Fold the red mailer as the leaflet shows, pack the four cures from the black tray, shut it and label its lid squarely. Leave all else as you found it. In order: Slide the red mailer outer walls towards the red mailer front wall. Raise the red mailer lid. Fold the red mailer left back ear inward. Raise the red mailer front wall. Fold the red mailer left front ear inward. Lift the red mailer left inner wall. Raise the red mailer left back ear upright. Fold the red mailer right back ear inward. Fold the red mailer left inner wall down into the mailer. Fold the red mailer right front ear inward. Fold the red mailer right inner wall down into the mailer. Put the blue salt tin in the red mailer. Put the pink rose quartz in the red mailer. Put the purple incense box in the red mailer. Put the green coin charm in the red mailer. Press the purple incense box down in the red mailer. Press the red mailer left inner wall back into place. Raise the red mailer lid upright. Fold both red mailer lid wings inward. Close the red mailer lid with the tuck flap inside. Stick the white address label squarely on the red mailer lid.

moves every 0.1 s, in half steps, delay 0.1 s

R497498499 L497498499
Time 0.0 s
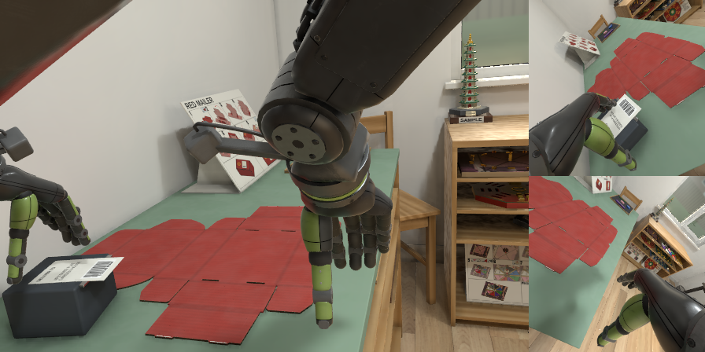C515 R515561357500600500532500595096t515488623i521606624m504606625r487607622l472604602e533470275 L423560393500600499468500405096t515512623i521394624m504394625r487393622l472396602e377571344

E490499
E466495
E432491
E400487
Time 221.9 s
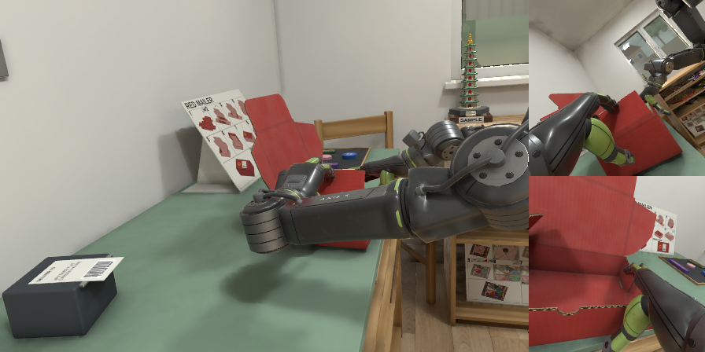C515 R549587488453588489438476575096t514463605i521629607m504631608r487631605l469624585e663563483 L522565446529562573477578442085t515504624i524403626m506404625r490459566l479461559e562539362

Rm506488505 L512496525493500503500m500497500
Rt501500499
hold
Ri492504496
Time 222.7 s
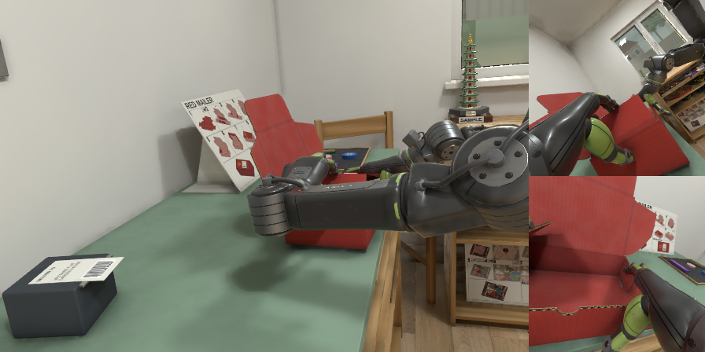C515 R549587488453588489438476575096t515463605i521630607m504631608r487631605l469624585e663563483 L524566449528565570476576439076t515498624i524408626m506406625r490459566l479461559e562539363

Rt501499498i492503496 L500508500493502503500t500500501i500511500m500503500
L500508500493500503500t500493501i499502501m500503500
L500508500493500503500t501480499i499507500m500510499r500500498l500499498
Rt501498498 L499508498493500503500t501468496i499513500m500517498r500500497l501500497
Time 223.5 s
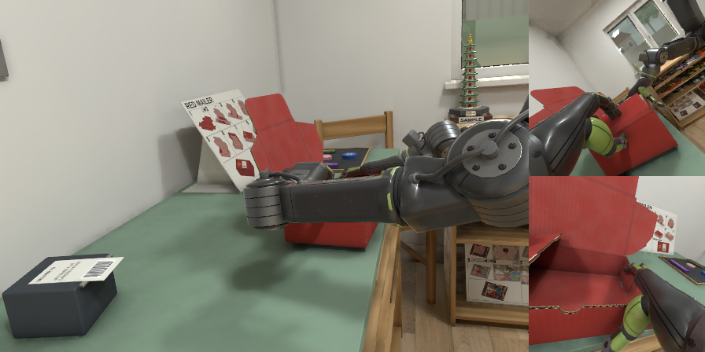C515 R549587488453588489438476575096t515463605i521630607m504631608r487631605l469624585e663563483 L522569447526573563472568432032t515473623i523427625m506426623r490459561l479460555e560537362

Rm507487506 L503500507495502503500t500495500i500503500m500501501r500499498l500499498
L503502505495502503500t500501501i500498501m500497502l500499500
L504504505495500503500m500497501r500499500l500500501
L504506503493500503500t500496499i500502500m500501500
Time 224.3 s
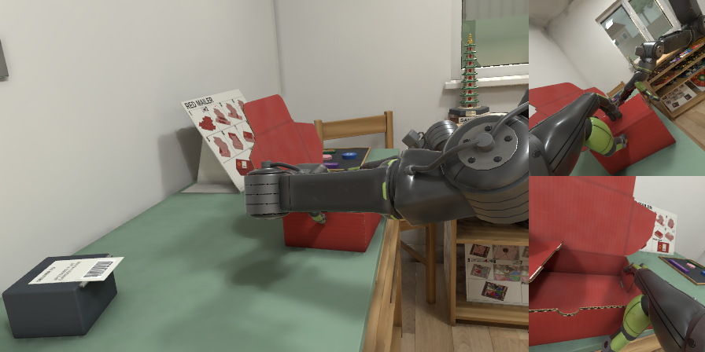C515 R549587488454588490438476575096t515463605i521630607m504631608r487631605l469624585e662563483 L522570447524579556469561427032t515474624i523429625m507426625r490458559l478460554e559536361

L501504502496500502500m500501500l501500502
L501502502r500501503
Ri491504496 Lt500501500l500500502
Lr500501502l500501502
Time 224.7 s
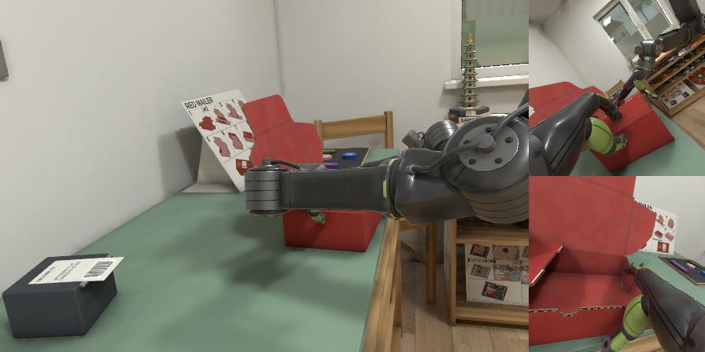C515 R549587488454588490438476575096t515463605i521630607m504631608r487631605l469624585e662563483 L522571447523580555469560426032t515475624i523429625m507426625r490460562l479460556e559536361

Li501500500r500500502
Ri491503496 L501500502t500504500i501498500l500500502
Rm507486507 L500500504r500500502l500500501
L502502508487500506500t500504500i500498500l500500501
L504504509475500512500m499500500r500500502l500500502
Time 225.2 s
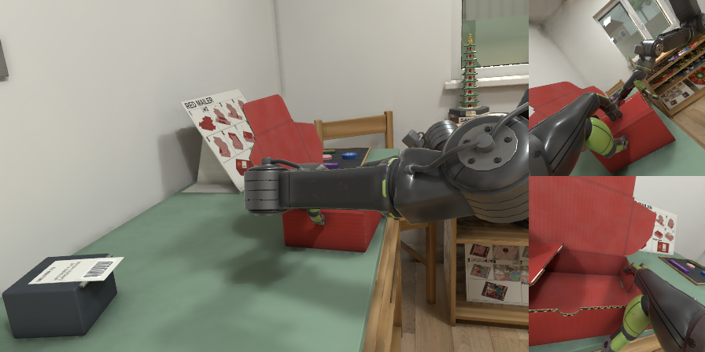C515 R549587488454588490438476575096t515463605i521629607m504631608r487631605l469624585e662563483 L522571448522582552468557424037t515479624i524427625m507427625r490460564l479461558e559535362

Rm508486506 L506508508469500515500
L504516509468500513500
Ri491504495 L503528507474500510500m500499501
L504536505479500508500
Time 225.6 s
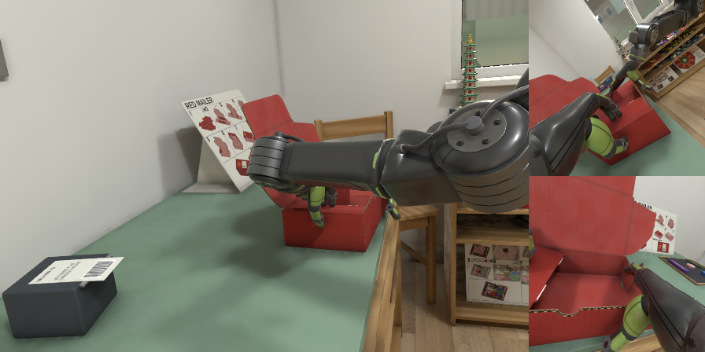C515 R549587488454588490438476575096t515463605i522629607m504631608r487631605l469624585e662563483 L522575449514593533464536414039t515479624i524426625m506425625r490459566l478461560e556532361

L504528503m500500501
Lm500501501
L501504497
Ri490504496
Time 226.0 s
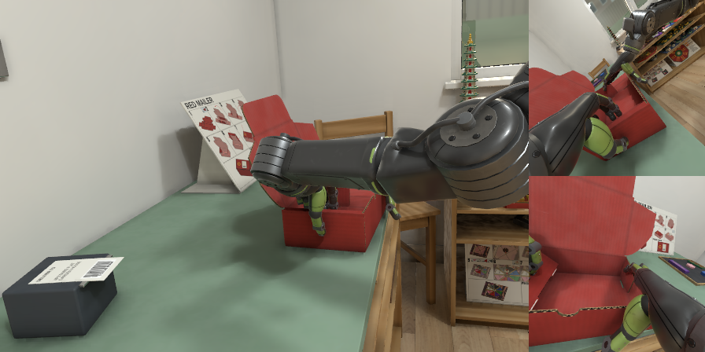C515 R549587488454588490438476575096t515463605i522629607m504631608r487631605l469624585e662563483 L522577449513594530463533413039t515480624i524426625m506425626r490459566l478460560e556532362

L501504497496500502500t500496500i499500500
Rm508485507 L503504501484500508500m500501499
Rt500499499 L504504503471500514500
L501506502464500517500t500497500
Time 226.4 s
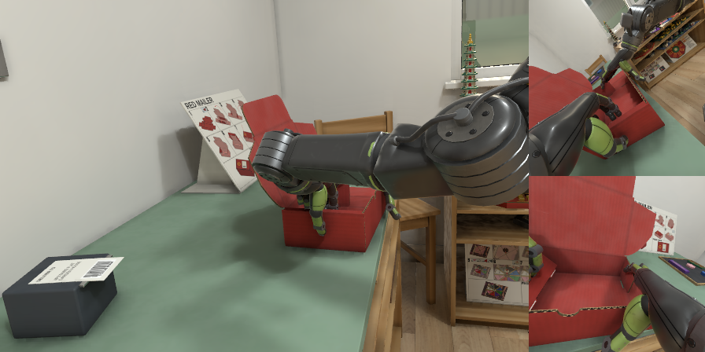C515 R549587488454588490438476575096t515463605i521630607m504631608r487631605l469624585e662563483 L522578449508598520462522410036t515476624i523425625m506425625r490459566l478461560e554529363

L501510502464500517500t500496500i500503500m500504500
Rm508485506 L502512499465500515500t500496499m500504499r500500499l501500498
L501514497467500514500t500496499i500504499m500505499r500500499
L500516496472500511500t500496499r500500499l500500498
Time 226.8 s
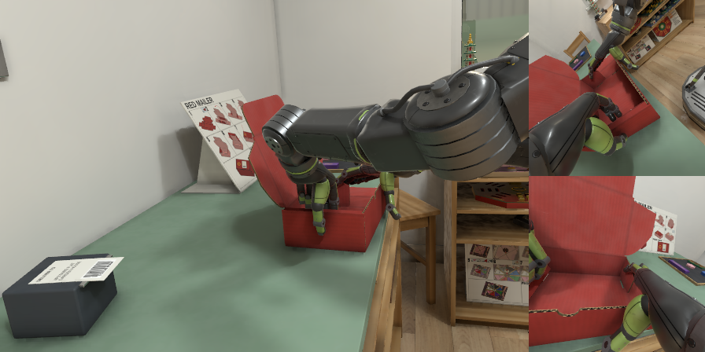C515 R549587488454588490438476575096t515463605i522630607m504631608r487631605l469624585e662563483 L522579449497600495461494408029t516472623i523428625m506428624r491460562l479460558e551524368

L501516493479500508500i500503500
Ri489503496 L500516491481500507500l500500499
L500518491483500506500m500502500
Rm508484507 L499518489486500504500t500499500i500502500m500502500
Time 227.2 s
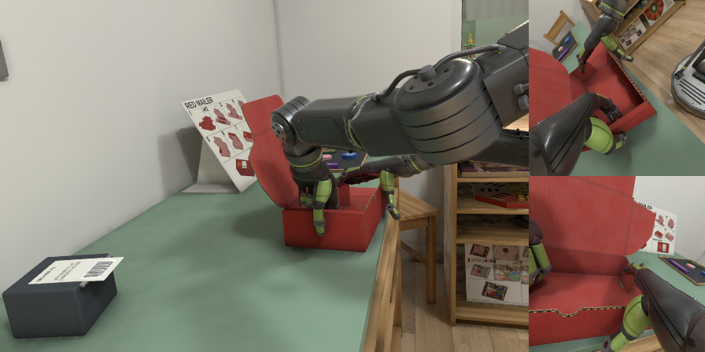C515 R549587488454588490438476574096t515463605i521630607m504631608r487631605l469624585e662563483 L522581448491598482462480410024t516469623i523430625m506430624r491459560l479460557e550521372

L498518487490500502500t500498500m500502500
Ri489503495m508484506 L499526489493500499500i500502500m500502500
L499534489m500502500
L498532487t500498500i500502500m500502500
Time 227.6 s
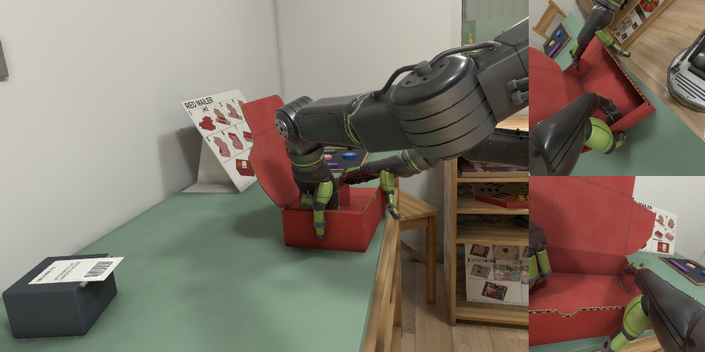C515 R549587488453588490438476574096t515463605i521629607m504631608r487631605l469624585e662563483 L522584448489597477462475411023t515470623i523431625m506432624r490459560l479460557e550522374

L498510490499498498500t500494499i500503499m500502500r499500502
L498492490m500503500l500500499
L498478492t500492498i500503499r500501501
Ri489505495 L497480495t501492498i500503500m500504499
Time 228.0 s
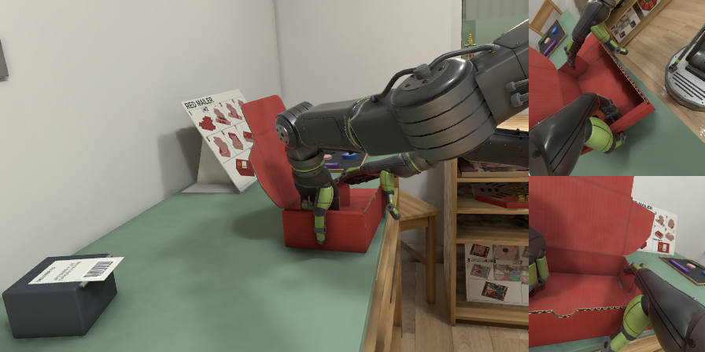C515 R549587488453588489438476574096t515463605i521629607m504631608r487631605l469624585e662563483 L522583447489596476462474411019t515468624i523434624m506435624r490458562l478460556e550521373

Rt499499499 Lt501490497i500504500m500504499r500501499
Lt501488497i500504500m500504499l501499499
Lt501486496i499504499m500503499
Ri488505495 Lt502485495i499504499m500503499r500501498
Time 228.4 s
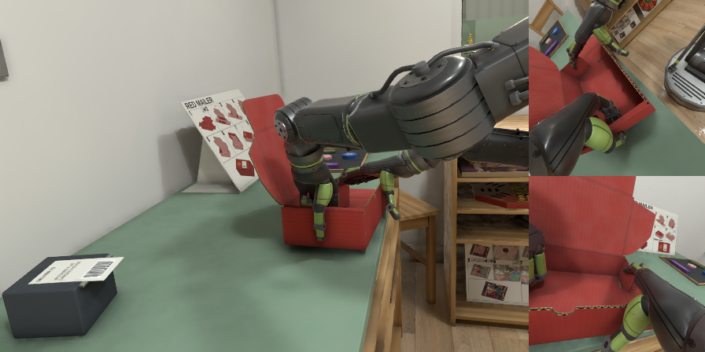C515 R549587488453588489437476574096t515463605i521629607m504631608r487631605l469624585e663563483 L522582447489596476462473411014t515468624i523438624m506439623r490457562l479460555e549521373

Rm507484507 L499494498t502483495m500504499l500500499
Ri488505494 Lt502483494i500503499m500504499r500501498
Lt502481494i500503499m500504499l500500499
Lt502480493i500504499m500504499r500500498l500500499
